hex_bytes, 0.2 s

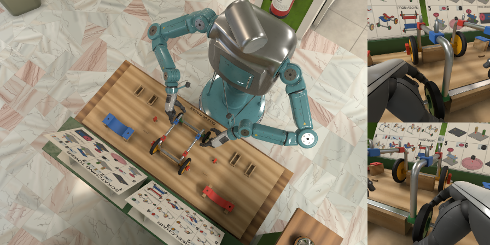R -16 1752 621, 43 79 -45, -58 -14 -80, 57, tips 15 -2 124, 15 96 126, 6 44 67. L 130 1752 514, -53 76 38, 58 0 81, 56, tips 16 1 125, 15 -96 125, 6 -44 67. Base. Camera 1808, 1 95 32, 100 -1 0

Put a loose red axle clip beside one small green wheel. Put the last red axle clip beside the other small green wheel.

7FF7FF7F78008008006488008008008008008008007FC8288007FE7F780080080064280080F800800800800800804833800800800
